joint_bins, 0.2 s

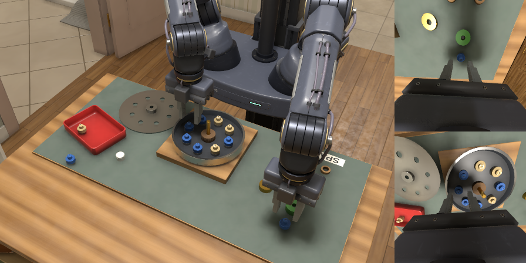R joints -28 38 2 89 -21 65 41, 458 -13 92, 0 0 -100, 0 100 0, 35. L joints -8 48 -30 59 2 73 -14, 602 307 71, 0 0 -100, 3 100 0, 35. Torso joints 498. Base. Camera 1171 414 822, -63 -36 -69, -49 87 -1

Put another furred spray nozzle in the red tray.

120 138 130 101 131 147 133 81 128 128 128 128 128 128 128 81 128 128 128 128
